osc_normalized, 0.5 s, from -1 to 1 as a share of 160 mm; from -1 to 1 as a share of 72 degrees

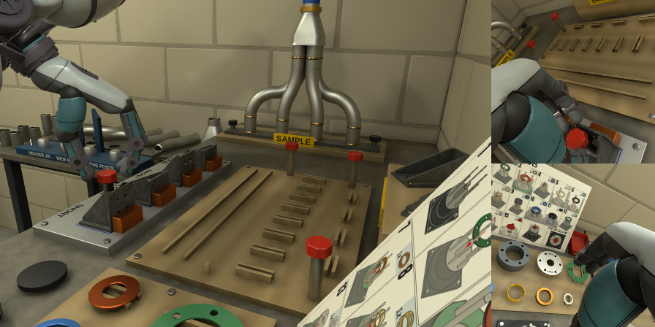R 774 -60 322, 0 0 -100, 100 -1 0, 119, tips 21 -14 152, 30 130 154, 6 130 155. L 645 253 104, 0 0 -100, -30 -96 0, 33, tips 21 -32 153, 34 -86 154, 9 -84 155. Base. Camera 1164 32 295, -66 68 -33, 71 70 2

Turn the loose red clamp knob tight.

[0.000, 0.000, 0.000, 0.000, 0.000, 0.000, -1.00, 0.000, 0.000, 0.000, 0.000, 0.000, 0.000, 0.000, 0.000, 0.000, 0.002, 0.001, -0.021, 0.000, 0.000, 0.000, 0.61, 0.001, 0.010, 0.000, 0.000, 0.037, 0.000, 0.000, 0.032, 0.000, 0.000, 0.000, 0.000]
